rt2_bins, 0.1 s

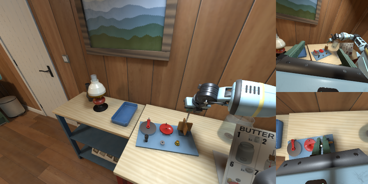R 507 -448 1044, 49 -20 -85, -38 -93 0, 7. L 367 201 1364, 45 -88 -14, -89 -46 2, 110. Base. Camera 128 -24 1446, 83 -23 -51, -27 -96 0

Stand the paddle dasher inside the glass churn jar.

0 123 119 139 128 128 122 255 128 128 128 128 128 128 0 128 128 128
